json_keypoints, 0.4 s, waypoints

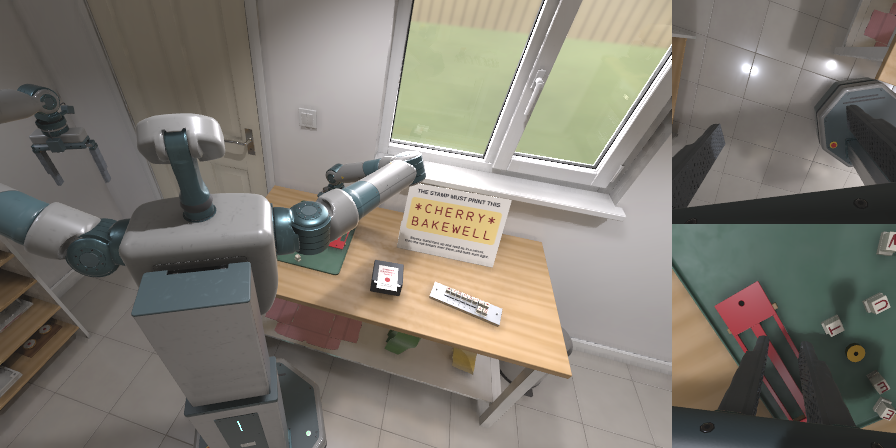R 553 -404 94, 0 0 -100, 90 44 0, 32. L 475 440 457, 0 0 -100, 0 -100 0, 128. Base. Camera -543 -174 1112, 72 -16 -67, -18 -98 4
{"right": {"points": [553.6, -403.9, 214.1, 529.9, -415.0, 94.2, 576.3, -392.0, 94.1]}, "left": {"points": [475.3, 439.6, 577.2, 475.2, 365.6, 457.1, 475.1, 513.6, 457.2]}, "base": [0.0, 0.0, 0.000]}

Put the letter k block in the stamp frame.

{"right": {"points": [642.6, -249.0, 187.9, 616.2, -249.4, 68.0, 667.9, -247.9, 67.8]}, "left": {"points": [475.0, 440.9, 576.1, 475.0, 366.8, 456.1, 474.9, 514.8, 456.0]}, "base": [0.0, -0.1, 0.000]}
